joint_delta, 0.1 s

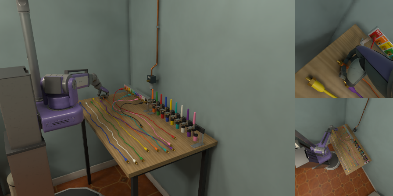R joints -52 77 75 -26 -58 58, 473 449 -1, -11 0 -99, 99 6 -11, 0, tips 17 38 104, 19 57 102, 7 32 74, -8 28 67, -17 31 58. Torso joints 693. Base. Camera -190 -1332 742, 49 79 -36, 85 -53 0

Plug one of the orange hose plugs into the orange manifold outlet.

R502538498508454502500t504524481i505479482m500500497r500500497l500500500 B500500500
